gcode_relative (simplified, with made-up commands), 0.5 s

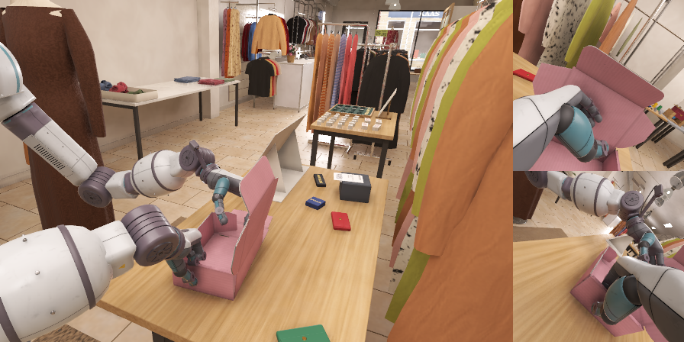R 748 -125 46, 23 9 -97, 15 98 13, 0, tips 22 46 152, 25 69 154, 9 57 77. L 841 -34 155, 7 -89 -45, -100 -8 0, 40, tips 21 -27 153, 29 -89 155, 6 -87 155. Base. Camera 885 -743 581, 0 92 -38, 100 1 4

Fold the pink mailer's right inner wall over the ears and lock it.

T2 G91 G1 X-28.2 Y8.1 Z-7.8 A0.0 B0.0 C0.0 S40.8
T2 M100 (middle) 0.1 -1.0 -1.0
